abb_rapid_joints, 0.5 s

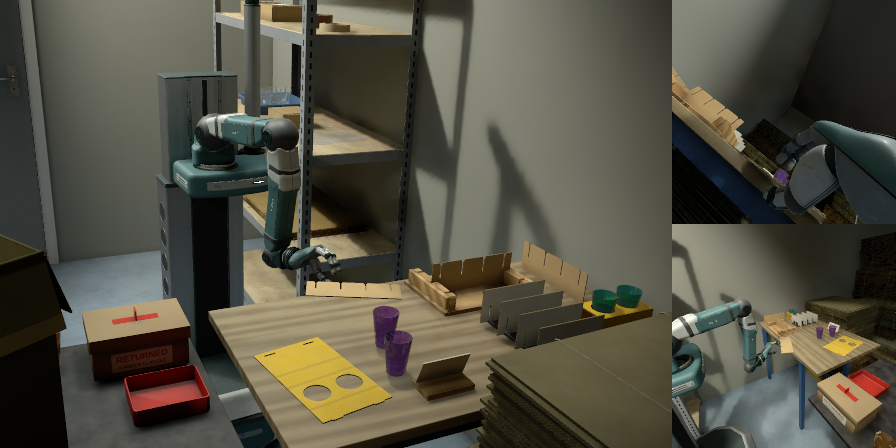R joints -13 75 114 -111 0, 597 135 6, 88 20 -42, 41 9 91, 35, tips 15 22 124, 21 72 125, 4 72 125. Torso joints 612. Base. Camera 2057 -684 760, -82 46 -34, 48 88 4
MoveAbsJ [-12.6,74.7,114.4,-111.1,-0.1], vmax, fine, tool0;
g_MoveTo 34.6;
Set_thumb [14.8,22.0,124.1];
Set_index [21.1,71.5,125.3];
Set_middle [4.5,71.7,125.2];
Set_torso [611.6];
Set_base [0.0,0.0,0.0];

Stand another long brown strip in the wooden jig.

MoveAbsJ [-12.5,74.9,110.3,-107.6,-0.1], vmax, fine, tool0;
g_MoveTo 34.4;
Set_thumb [15.5,22.2,124.1];
Set_index [21.1,71.8,125.3];
Set_middle [4.5,71.6,125.1];
